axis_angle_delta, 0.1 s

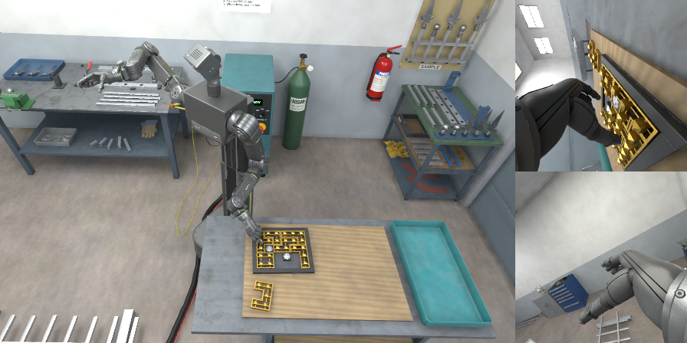R 440 -360 671, 94 24 -24, 28 -95 13, 81, tips 13 -10 103, 18 89 104, 3 90 105, -11 90 102, -24 88 86. L 259 454 79, -46 61 -64, -79 -61 -1, 49, tips 13 3 104, 12 -81 105, 5 -37 62, -8 -34 55, -18 -33 48. Base. Camera 1022 941 1446, -58 -40 -71, -60 80 4

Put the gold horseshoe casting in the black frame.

right position: 0.0 0.0 0.0; rotation: -0.98 -0.18 0.02 0.1
left position: 4.0 3.6 0.8; rotation: 0.19 0.26 -0.95 2.4; gripper: 4.9; thumb: 0.0 0.0 0.0; index: 0.0 0.1 0.0; middle: 0.0 0.0 -0.1; ring: 0.0 0.0 0.0; little: 0.0 0.0 0.0
